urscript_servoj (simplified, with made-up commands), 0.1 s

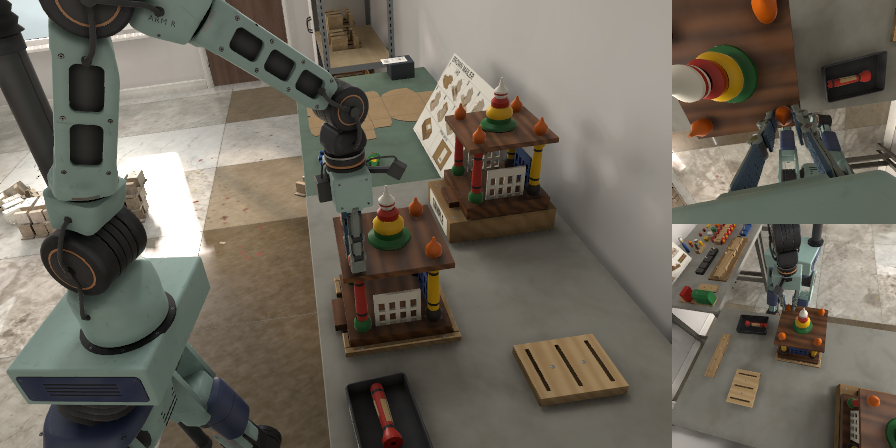R joints 10 15 38 121 -12 48 -162, 386 157 211, 0 0 -100, 29 -96 0, 28. Torso joints 405. Base. Camera 471 -565 765, -13 82 -55, 99 9 -10
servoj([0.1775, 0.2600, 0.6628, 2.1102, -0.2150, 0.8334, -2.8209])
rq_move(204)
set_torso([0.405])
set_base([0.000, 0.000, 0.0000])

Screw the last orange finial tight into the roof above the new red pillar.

servoj([0.1392, 0.2525, 0.6186, 2.1104, -0.1977, 0.8308, -2.6101])
rq_move(213)
set_base([0.000, 0.000, 0.0001])
